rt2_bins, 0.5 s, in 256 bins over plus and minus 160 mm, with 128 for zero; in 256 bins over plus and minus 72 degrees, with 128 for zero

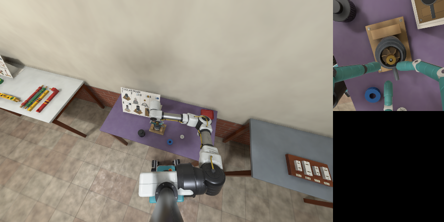R 481 64 185, -1 0 -100, 46 -89 0, 31, tips 0 -22 199, 19 11 200, -19 11 199. Base. Camera 43 -7 1216, 48 -1 -88, -3 -100 0

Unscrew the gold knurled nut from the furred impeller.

0 130 129 112 128 128 115 221 128 132 128 125 126 128 131 126 129 128 128 128
